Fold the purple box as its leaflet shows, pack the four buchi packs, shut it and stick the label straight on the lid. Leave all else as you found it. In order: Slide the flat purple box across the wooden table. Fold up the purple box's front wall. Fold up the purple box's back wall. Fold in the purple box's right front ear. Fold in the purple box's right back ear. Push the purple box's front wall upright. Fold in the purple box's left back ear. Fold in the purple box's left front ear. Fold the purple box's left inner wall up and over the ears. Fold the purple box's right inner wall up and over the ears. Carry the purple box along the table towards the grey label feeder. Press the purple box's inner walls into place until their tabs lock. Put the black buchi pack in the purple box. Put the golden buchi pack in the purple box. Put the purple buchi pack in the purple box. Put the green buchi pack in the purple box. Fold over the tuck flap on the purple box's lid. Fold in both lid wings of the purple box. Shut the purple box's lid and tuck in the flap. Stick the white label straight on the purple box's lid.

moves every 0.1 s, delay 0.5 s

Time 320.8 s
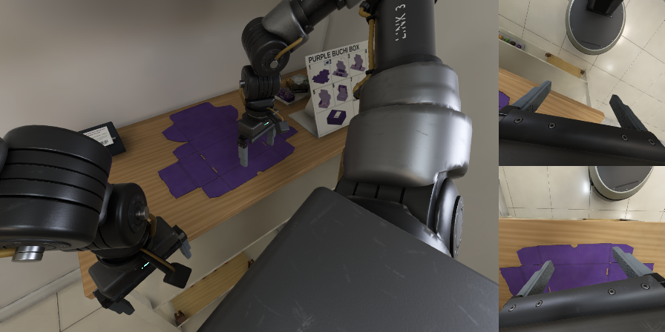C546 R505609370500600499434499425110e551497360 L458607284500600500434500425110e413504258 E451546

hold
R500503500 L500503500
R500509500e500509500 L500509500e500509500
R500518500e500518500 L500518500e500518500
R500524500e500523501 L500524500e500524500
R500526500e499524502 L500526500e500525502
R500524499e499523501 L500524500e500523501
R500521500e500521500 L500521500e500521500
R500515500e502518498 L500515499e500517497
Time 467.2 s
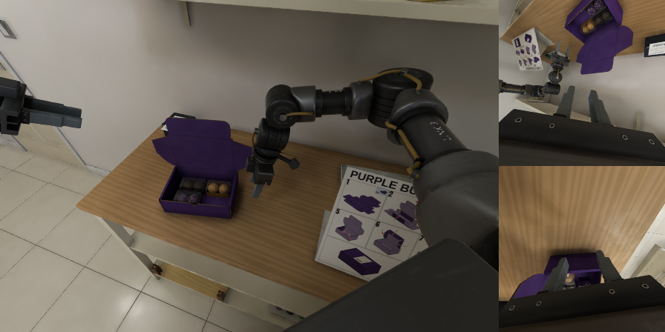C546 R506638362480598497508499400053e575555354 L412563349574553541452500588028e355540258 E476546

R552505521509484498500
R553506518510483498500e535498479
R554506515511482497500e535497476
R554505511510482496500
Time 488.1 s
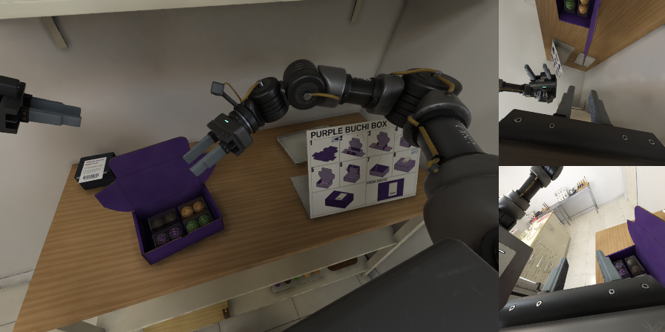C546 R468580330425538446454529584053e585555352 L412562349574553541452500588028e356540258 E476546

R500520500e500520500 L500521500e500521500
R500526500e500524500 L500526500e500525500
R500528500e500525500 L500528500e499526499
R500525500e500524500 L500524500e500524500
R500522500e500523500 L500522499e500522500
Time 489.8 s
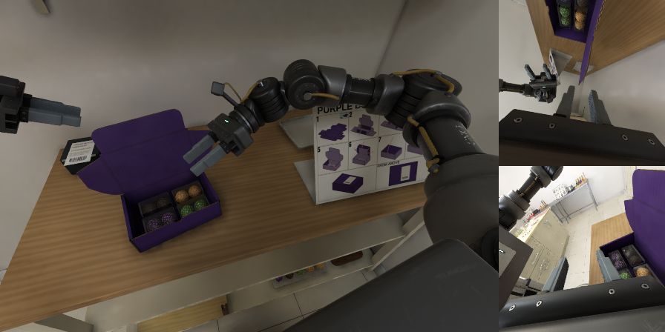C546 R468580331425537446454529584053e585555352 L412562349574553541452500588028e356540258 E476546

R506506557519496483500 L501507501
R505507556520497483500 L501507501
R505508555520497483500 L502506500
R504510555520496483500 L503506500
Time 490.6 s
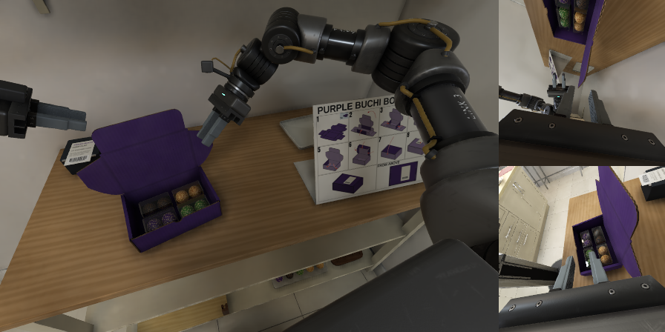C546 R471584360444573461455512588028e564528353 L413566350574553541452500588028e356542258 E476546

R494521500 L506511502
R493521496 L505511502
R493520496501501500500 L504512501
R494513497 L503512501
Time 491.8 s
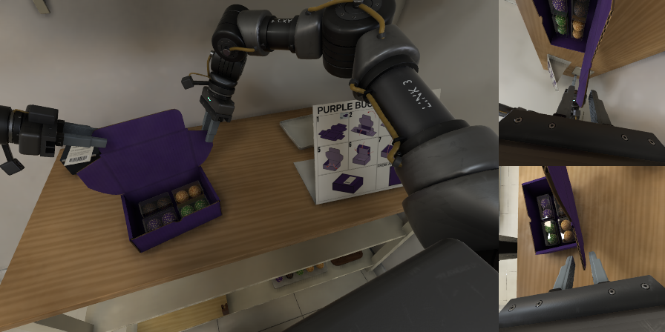C546 R468600379464591480452500588028e542526352 L417578351575553541452500588028e356550260 E476546

R501499500 L500498500
hold
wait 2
R500500499500500500472 L500500499500499500472
hold
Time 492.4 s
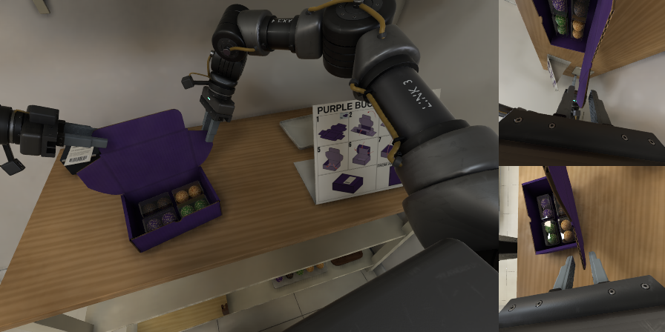C546 R468600379464591481452500588028e542526352 L417578351574553541452500588028e356549260 E476546

L500500500500500500500
R501500500
hold
hold
hold
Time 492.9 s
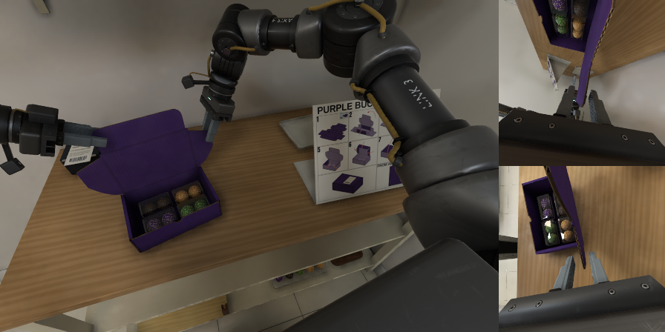C546 R468600379464591481452500588028e543526352 L417578351574553541451500587022e356550259 E476546

hold
L502501497509500505500
L504502494518500510500
L505503492522499512500
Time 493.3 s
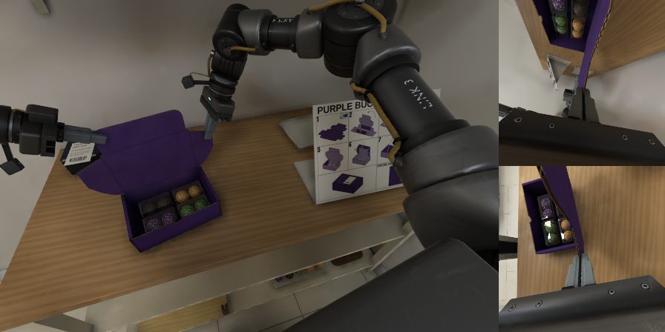C546 R468600379464591481452500588002e543526352 L417578351574553541452500588002e356550260 E476546

L505504492522500512500e488508477
L504504493522500512500e490510477
L504505494522500513500e492512480
L503506494523499513500e493515481
L503507495523500513500
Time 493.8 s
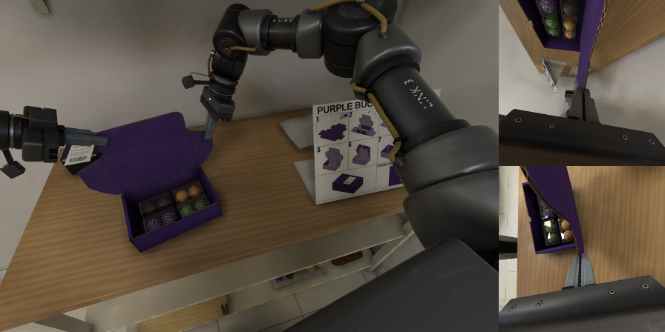C546 R468600379464591481452499588002e543526352 L418578350569552550453481586002e354551256 E476546

L503507495522500512500
L503508496522500512500
L502508496523500512500
L502508496523500512500
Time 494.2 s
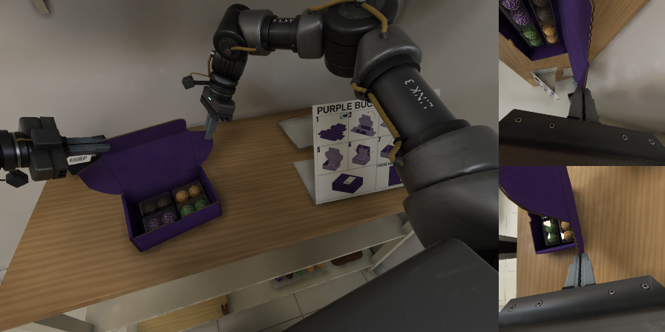C546 R468600379464591481452499588002e543526352 L420580347561545565459447574002e350556247 E476546

L502508497522500512500
L501508498522500512500
L501509499523500512500
L501509500523500513500e506528492
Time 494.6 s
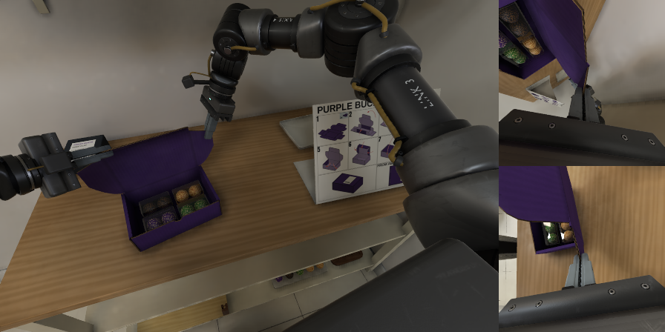C546 R468599379464591481452499588002e543526352 L421582344553530580473417549002e347565238 E476546

L501508500522499513500e507525495
L501508500522499512500e508525496
L500508501523500512500
L500508503523500513500
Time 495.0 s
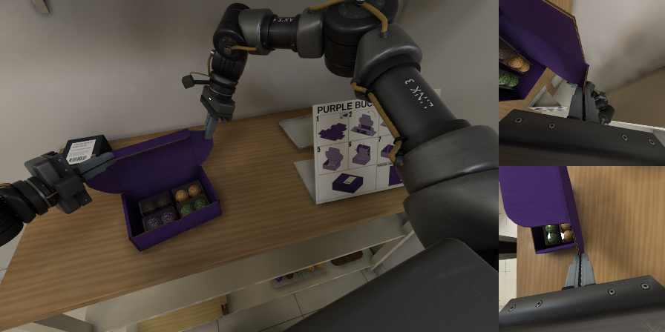C546 R468599379464592481452499588002e543526352 L422585343550514586487404523002e348574234 E476546

L499507503523499513500
L499507503523499513500
L499507503523499513500
L499506503521499512500
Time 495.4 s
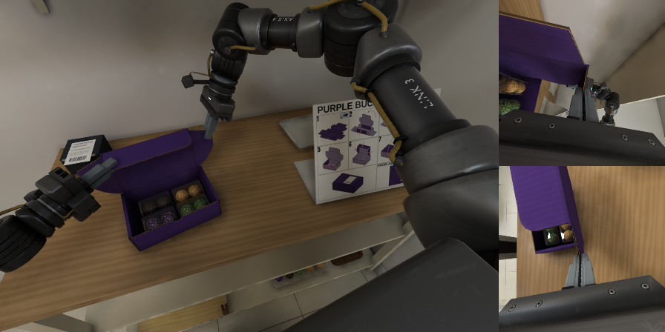C546 R468599379465592481452499588002e543525352 L422589343549492587507401487002e352587231 E476546

L500504502514499507500
hold
hold
hold
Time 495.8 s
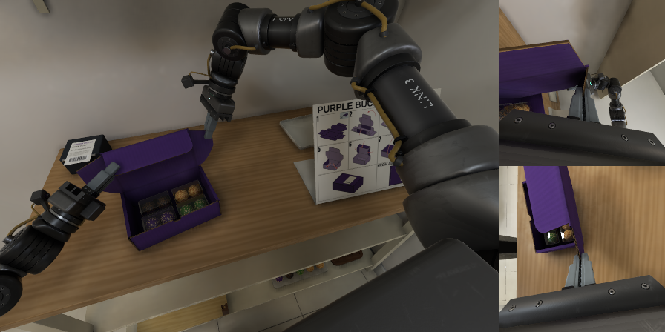C546 R468599379465592481452499588002e543525352 L421592343552476582522411460002e355594232 E476546

hold
L501495499490500494526
L502492498480500489500
L502490497476499486500e487479494
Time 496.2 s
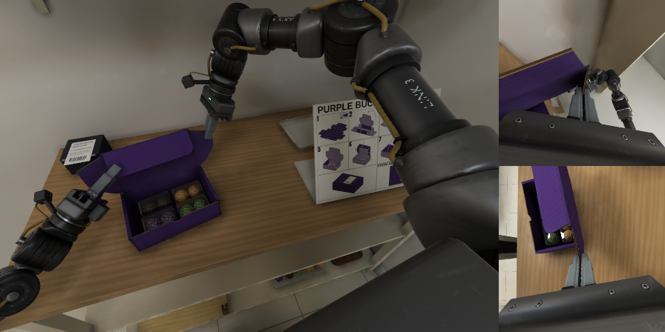C546 R468599379464592481452499588002e543525352 L421594344554468578530421446002e358598234 E476546

L502490497475500486500e488477497
L502491498474500485500e488476498
L501491499475500486500e489474501
L500491500475500486500
L499490500475500486500
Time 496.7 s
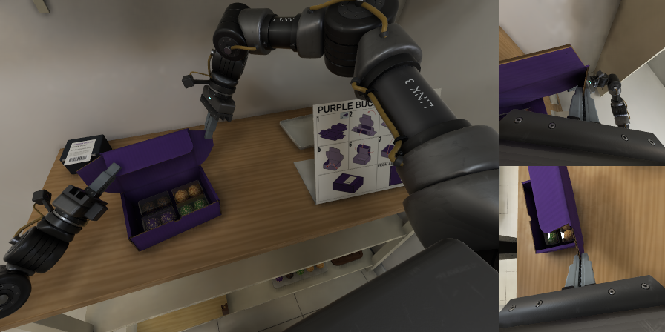C546 R468599379464592481452500588002e543525352 L422591343551478583521410463012e355593232 E476546

L497489495477500487500
L493488488480500489500
L486489476487502494500
L480490468494504500500
